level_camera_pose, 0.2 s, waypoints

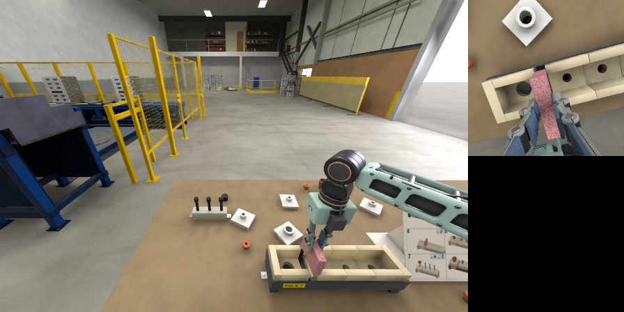R 250 465 302, -1 100 -1, 100 1 0, 21. Base. Camera 651, 0 46 89, 100 0 0
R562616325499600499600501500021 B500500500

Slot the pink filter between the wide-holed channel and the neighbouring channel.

R562617326500600499600500499012
